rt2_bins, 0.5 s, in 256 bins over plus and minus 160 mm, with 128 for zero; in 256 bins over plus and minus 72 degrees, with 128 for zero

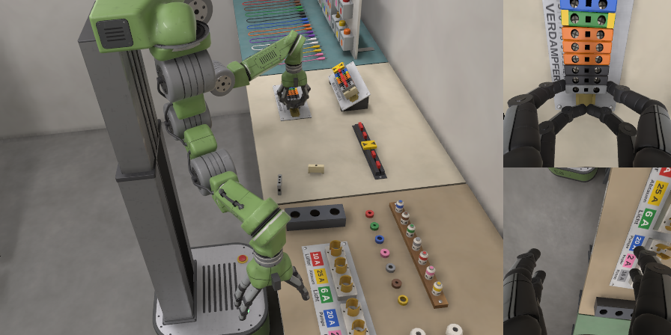R 221 -561 142, 0 0 -100, 98 22 0, 126, tips 18 -74 147, 18 74 147, -18 74 147, -18 -74 147. L 412 361 41, 1 2 -100, 100 1 1, 49, tips 18 31 144, 18 -34 145, -18 -7 140, -18 6 140. Base. Camera 190 -1174 1057, 2 76 -65, 99 -8 -7

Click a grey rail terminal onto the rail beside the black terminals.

0 128 128 128 128 128 128 0 128 128 128 128 128 128 128 128 128 128 128 128 131 76 161 128 128 145 88 128 145 130 128 113 129 128 99 133 128 158 133 128 128 128
